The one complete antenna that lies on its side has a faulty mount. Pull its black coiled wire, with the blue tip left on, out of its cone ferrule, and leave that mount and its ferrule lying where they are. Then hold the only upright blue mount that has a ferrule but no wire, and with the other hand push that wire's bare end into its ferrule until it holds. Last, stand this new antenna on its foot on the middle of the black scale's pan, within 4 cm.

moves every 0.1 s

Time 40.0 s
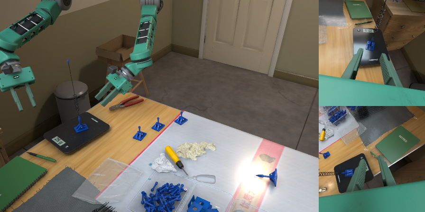C534 R388638448540574445419499441032e387573572 L438654487431557456447500585046e489582601

L503494502e501500504
Le500500500
hold
hold
L500500500
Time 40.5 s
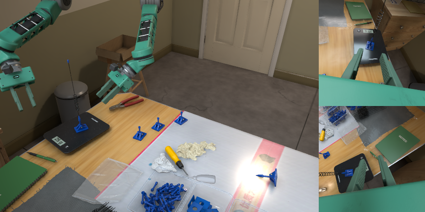C534 R388638448540574445419499441032e387573572 L439653487430557457447499585046e489582603

hold
hold
hold
hold
hold
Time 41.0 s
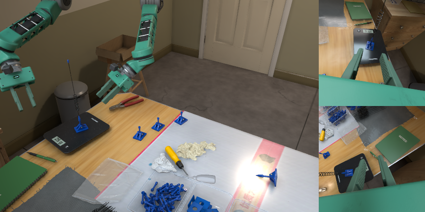C534 R388638448540574445419499441032e387573572 L439653487430557457447499585046e489582603

done
